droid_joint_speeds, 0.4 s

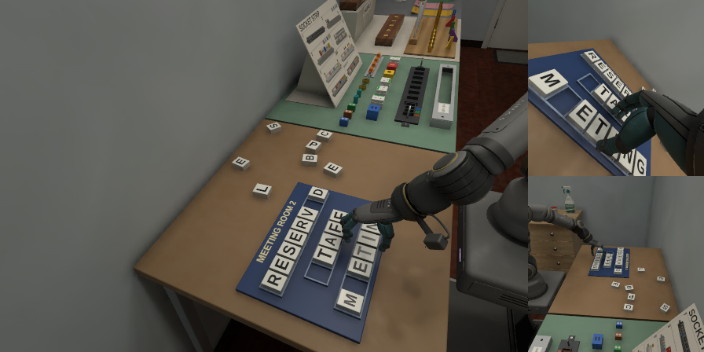R joints -29 3 21 121 -47 41 83, 377 261 49, 0 0 -100, 100 -1 0, 51, tips 13 8 105, 18 71 105, 3 71 105. Torso joints 380. Base. Camera 361 676 556, 36 -67 -65, -90 -43 -6

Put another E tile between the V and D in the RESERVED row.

[0.39, -0.14, -0.37, 0.13, 0.20, -0.31, -0.54, 0.36, 0.000, 0.000, 0.000, 0.000, 0.000, 0.000, 0.000, 0.000, 0.000, 0.000, 0.000, 0.000, 0.000]
